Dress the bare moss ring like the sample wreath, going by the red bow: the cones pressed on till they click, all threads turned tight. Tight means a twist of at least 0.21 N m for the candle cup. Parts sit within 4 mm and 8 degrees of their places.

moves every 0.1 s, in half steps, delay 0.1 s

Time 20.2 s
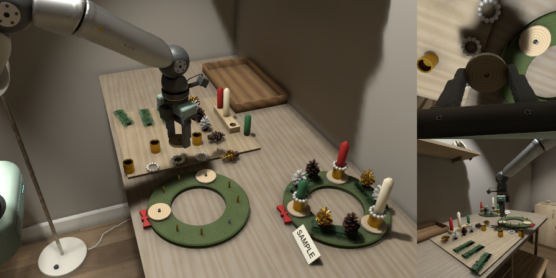C535 R482645455500600500570500428054e413542417

R558502408
R558506408
R558510408e532522458
R557512410
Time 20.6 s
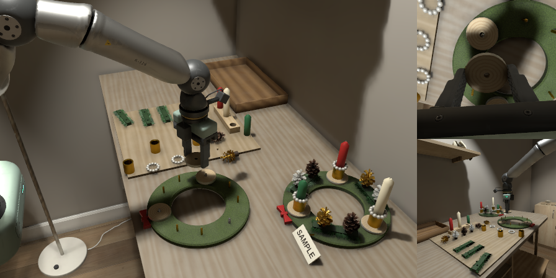C535 R495646434500600500570500428054e418545409

R557518410
R556522412
R556530412
R549536420
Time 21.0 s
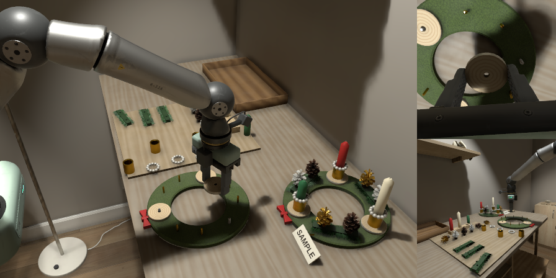C535 R507650414500600500570500428054e426552400

R536540444
R520538468
R508530486
R502520497
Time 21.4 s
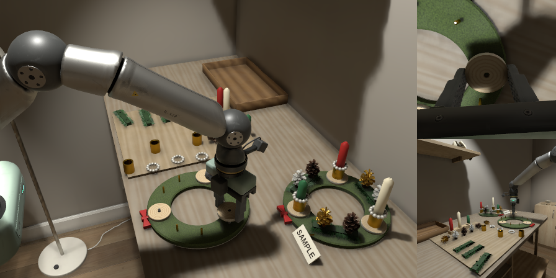C535 R514659403500600500570500428054e433560395

hold
hold
hold
R499504502
R500508500
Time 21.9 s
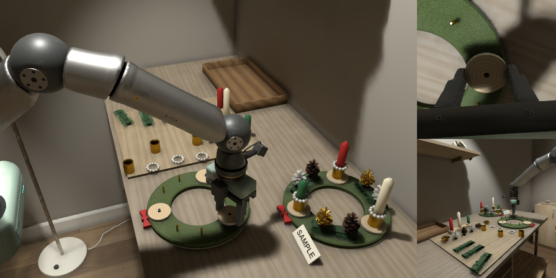C535 R514660403500600500570500428054e433561395

R500512500
R500514500
R500518500
R500522500
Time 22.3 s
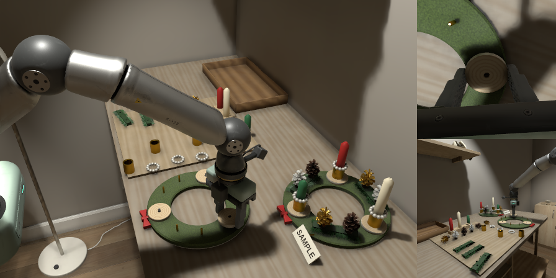C535 R514663403500600500570500428054e434562395

R500516500
hold
hold
R500500500500500500510
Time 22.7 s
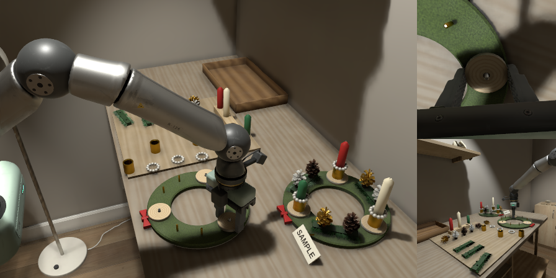C535 R514666403500600500570500428054e435563395

hold
hold
hold
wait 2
R500488500
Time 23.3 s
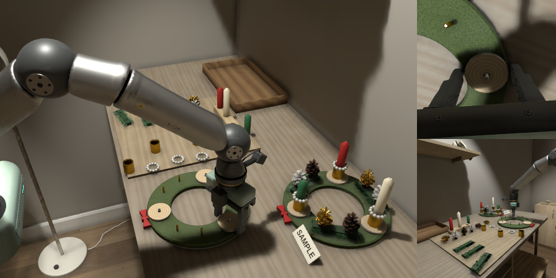C535 R514666403500600500570500428064e435563395

R499478502
R493472517500496500500
R485472535500490500490
R473474561500484500500
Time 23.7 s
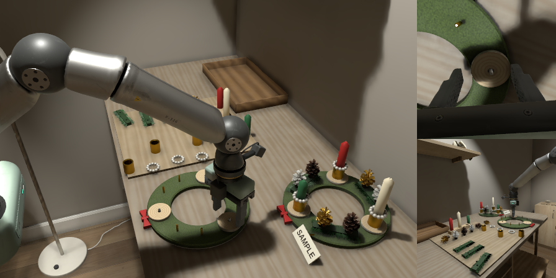C535 R513661406500600500571500430063e434561395

R464478581500478500500
R461482595500476500500
R458486596500476500500
R458488596500474500500
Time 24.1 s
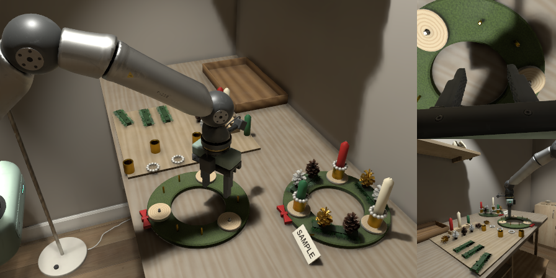C535 R505657424500600500582499442054e429555402

R458490596500474500500
R458492596499474502500
R457492598502474501500
R457494598502476501500
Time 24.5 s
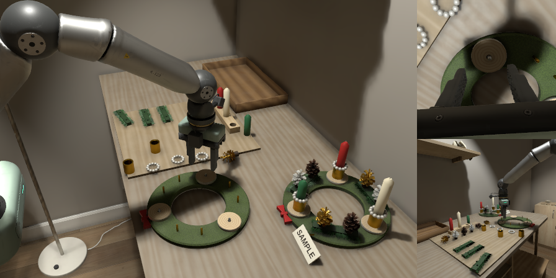C535 R496654446500600500592500460054e425552410

R458496596500476500500
R459496598500474500500
R457496598500474500500
R458498596500474500500
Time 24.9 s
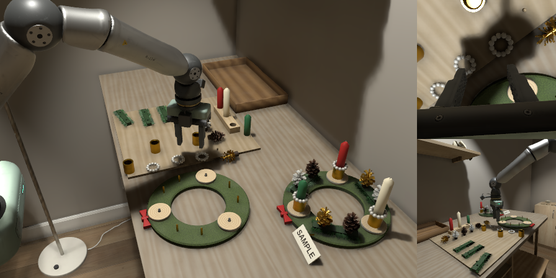C535 R487653468500600500598500479054e423551419

R458500596502474501500
R460500597502476501500
R457500598500476500500e504520543
R457502598500474500500
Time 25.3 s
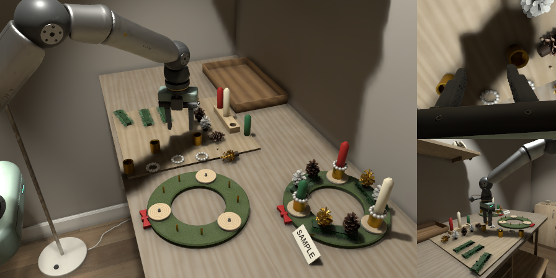C535 R478653489500600500600500498054e422554428

R458504596500474500500
R458506596500474500500
R458508596500476500500
R459510594500476500500
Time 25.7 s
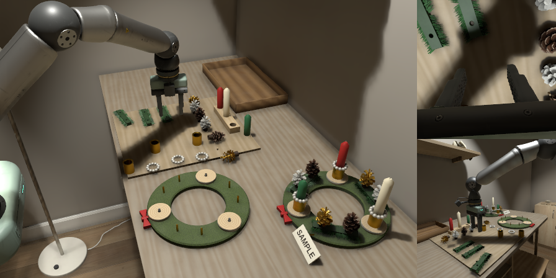C535 R468654511500600500598500518054e423559440

R462514589503476499500
R472520567503482499500
R482522540500490500500
R492514518500496500500
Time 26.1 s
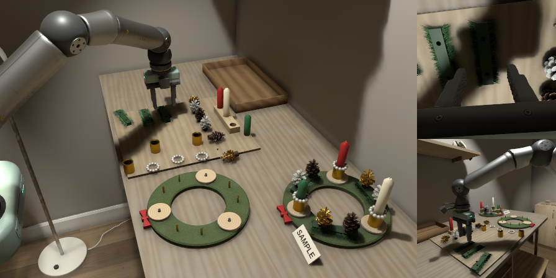C535 R461658528500600500594500533054e422568451

R497504505
hold
hold
R503520499
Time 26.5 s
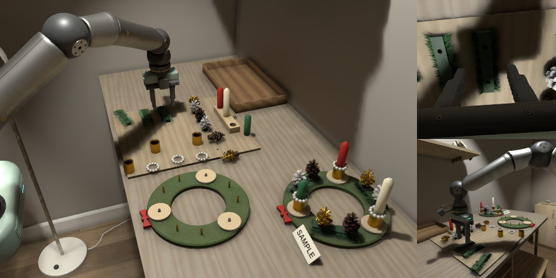C535 R460659529500600500594500534054e421569453

R503538499
R500540500
R498530499
R500518500
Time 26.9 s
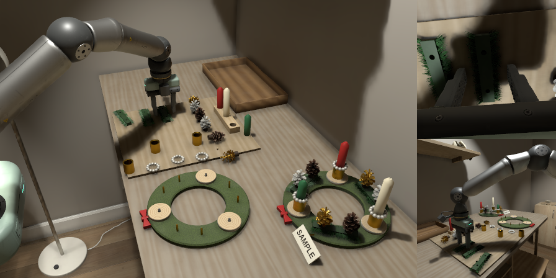C535 R461666529500600500594500534054e423572454

hold
hold
R500498500500500500485
hold
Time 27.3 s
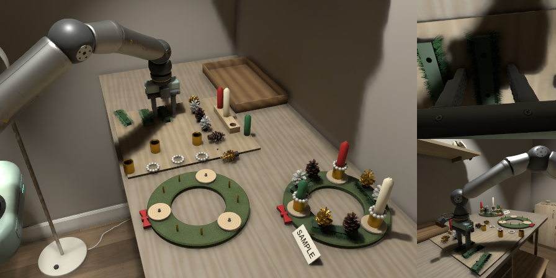C535 R461667529500600500594500534054e423573455

hold
hold
R500500500500500500496
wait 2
R500494500500500500505
R499484497
R502476488500504500500
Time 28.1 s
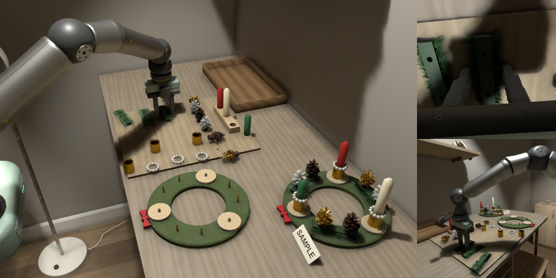C535 R461666529500600500594500534041e423573455

R505472471500508500500
R510470444500516500500
R514470421500526500500
R517474407500530500500
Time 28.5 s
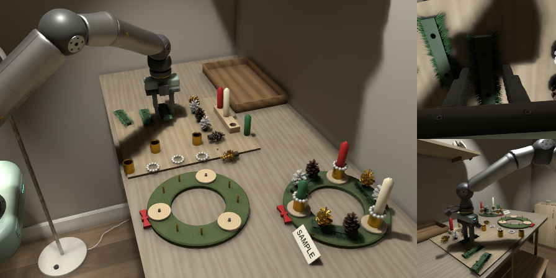C535 R462660520500600500597499525041e422566449

R518478402499532502500
R517482400499532502500
R517484400500532500500
R517486400500532500500
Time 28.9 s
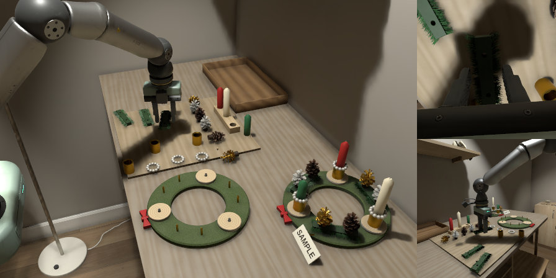C535 R466656498500600501600500500041e419554436

R519488401499532502500
R519492401499532502500
R519492401498532499500
R517494400500532500500
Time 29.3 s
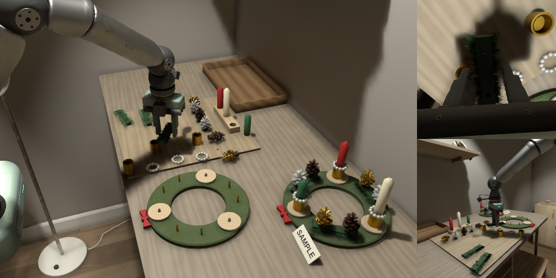C535 R470653476500600501597500475041e415546424

R517496400500532500500
R520498399500532500500
R519500401500532500500
R518508402499530502500
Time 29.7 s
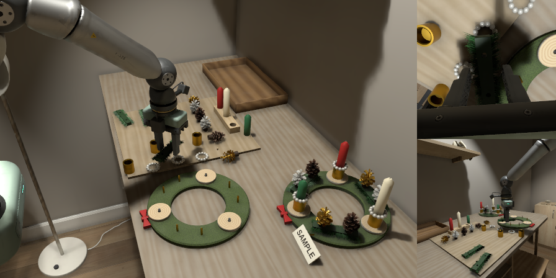C535 R473652453501600501588500452041e411541415

R516512410499528502500
R512520433498520499500
R506524460498512499500
R504522484500506500500
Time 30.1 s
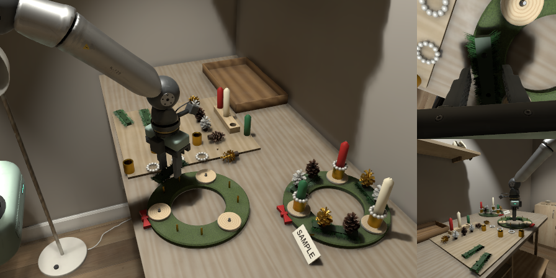C535 R476656436500600500578500437041e411540409

R501516494
R500508500
hold
hold
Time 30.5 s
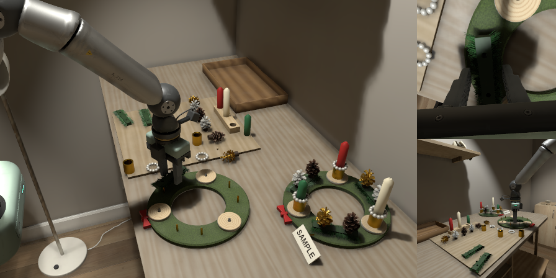C535 R476659435500600501577500436041e413541408

hold
R500504500
R500508500500502500500
R498512499
R498514499
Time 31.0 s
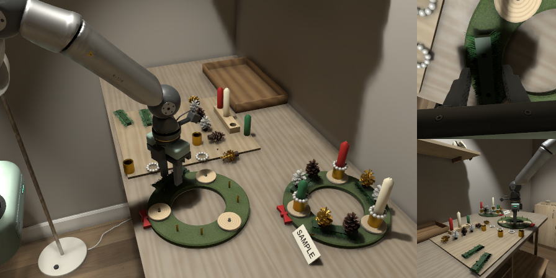C535 R476660435500600501576500435041e413541408

R500518500
R502520501
R502520501
R500518500e512508495
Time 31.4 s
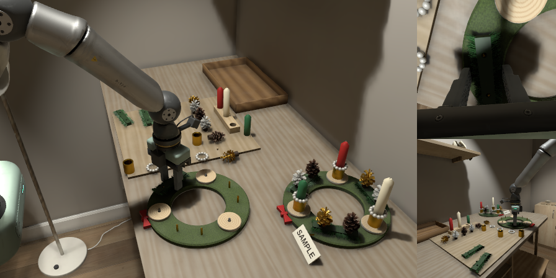C535 R476664435500600500576500435041e415543409

hold
R500502500
hold
hold
R500500500500500500510
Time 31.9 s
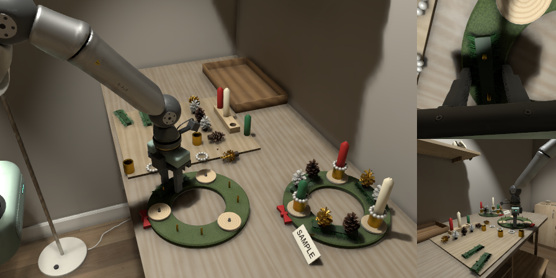C535 R476666435500600500576500435041e417544408

R500500500500500500509
hold
hold
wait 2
R500486500
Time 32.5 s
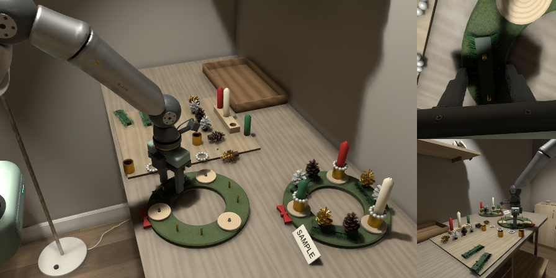C535 R476666435500600500576500435050e417544408

R498472503500502500504
R494466519500512500500
R486466542500528500500
R476468569500546500500
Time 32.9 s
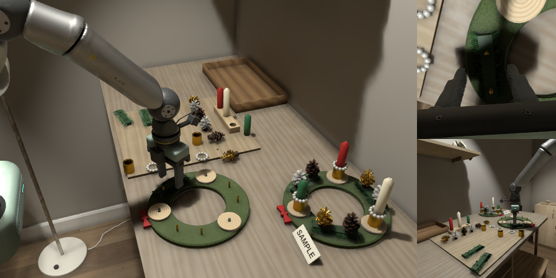C535 R476661437500600500573500432054e414542409

R467474589500560500500
R464480601500568500500
R463486603499570502500
R463490603499570502500
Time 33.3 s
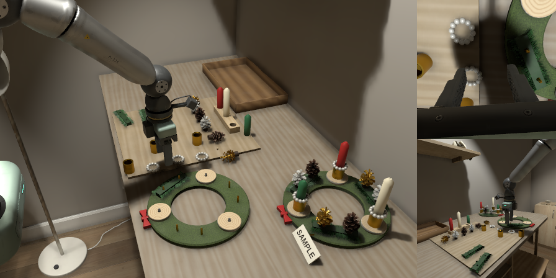C535 R469655455501600500538500408054e408540420

R463494603500570500500
R462494602500570500500
R462496602500572500500
R463498603501572498500
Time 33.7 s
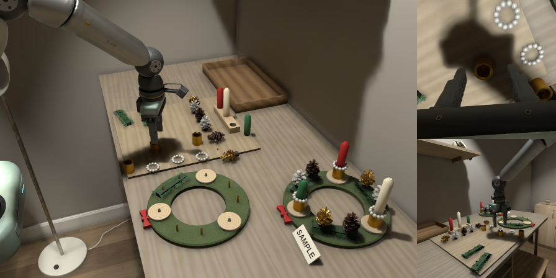C535 R461653478500600500485500401054e404541433

R463502603501570498500
R463504603502570501500
R463506603502570501500
R464512601500568500500
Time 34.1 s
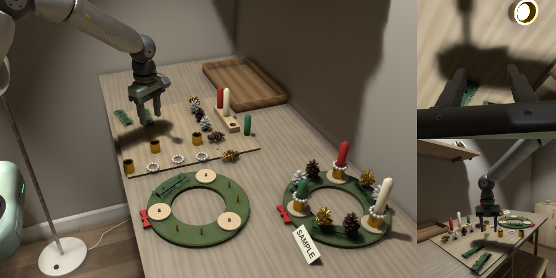C535 R453653501500600500436500423054e399546447

R466518593500564500500
R476524569500548500500
R486524542501530498500
R492516518501516498500
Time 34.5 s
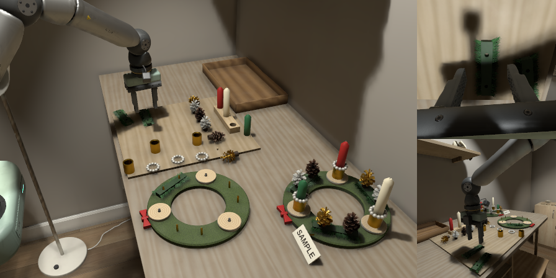C535 R446657521500600499409499459054e395554461

R497504505
R500500500
hold
R500504500
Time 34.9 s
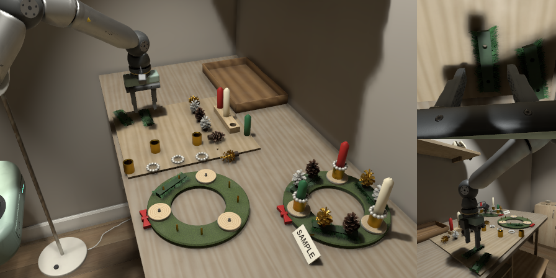C535 R445659524500600500406500466054e394556463

R500520500
R500538500502498501500
R500540500
R501530498500500500500
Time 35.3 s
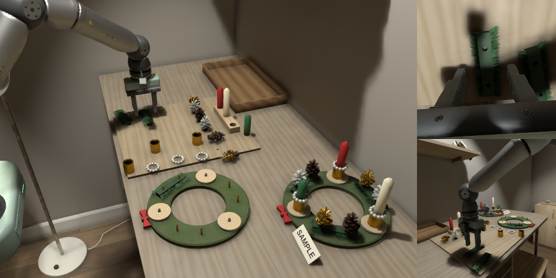C535 R445663524500600500406500466054e396558464

R500516500
R500504500
hold
R500500500500500500484
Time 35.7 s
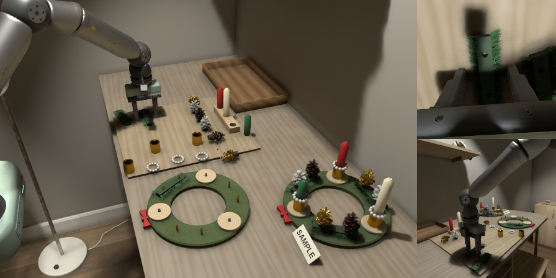C535 R445667524500600500406500465054e396559466

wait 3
R500500500500500500496
hold
hold
R500492500500500500505
R501484498
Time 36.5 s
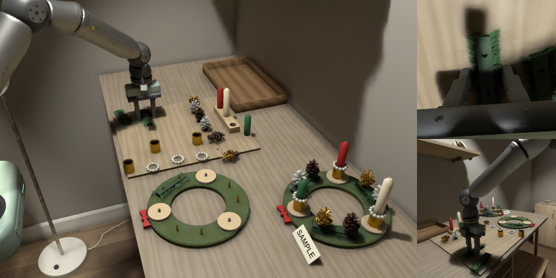C535 R445667524500600500406500465041e396559466

R509478489
R519474474
R535472453
R550474434
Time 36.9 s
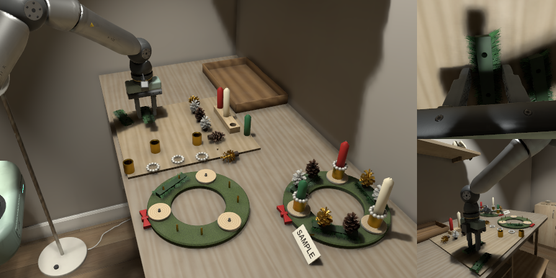C535 R447663521500600500406500466041e396557463

R559478423
R561480419
R563484420e531486456
R563486420
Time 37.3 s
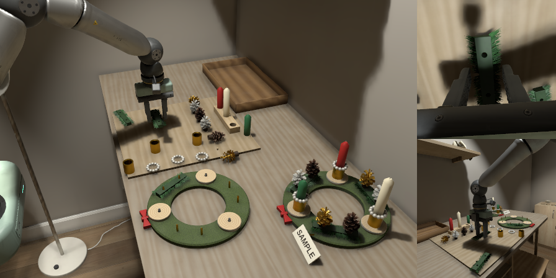C535 R459658505500600500406500465041e401552454

R564488419
R562488418
R562490418
R562492418
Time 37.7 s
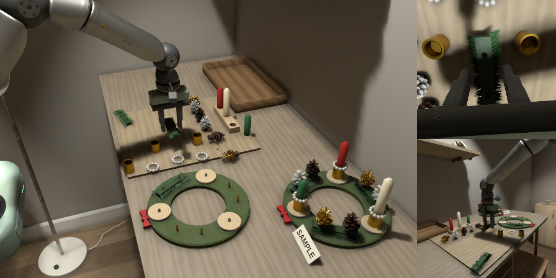C535 R473655486500600500406500465041e407550445

R563492420
R563494420
R562496418
R562496418
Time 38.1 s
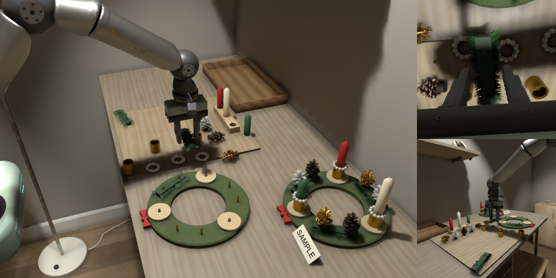C535 R487653468500600500406500465041e414550438

R562496418
R564500419
R564502419500502500500
R564504419
